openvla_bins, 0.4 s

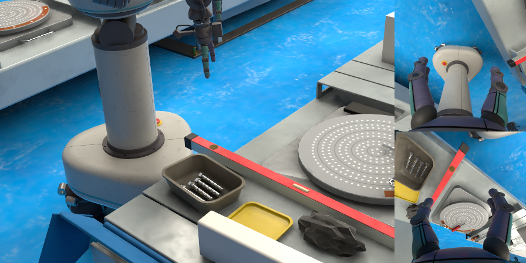R 26 -152 1409, 15 87 48, 9 -49 87, 78, tips 0 -45 96, 8 44 97, -8 44 97. L 57 -306 1656, 6 86 51, 3 51 -86, 83, tips 0 50 96, 8 -49 97, -8 -49 97. Camera 877, -6 -86 -51

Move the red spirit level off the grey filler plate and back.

171 174 95 121 174 123 152 128 136 128 128 117 128 128 117 128 121 109 161 128 128 128 255 128 128 128 128 128 128 128 128 128
